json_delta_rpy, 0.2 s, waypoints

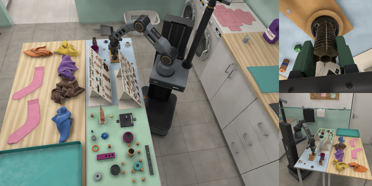R -39 -495 89, 0 -1 -100, 6 100 -1, 35. Base. Camera 1156 16 1347, -55 -11 -83, -29 95 7

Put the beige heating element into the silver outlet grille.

{"arm": {"position": {"x": 0.0, "y": 0.2, "z": -9.5}, "grip": 0.30}}
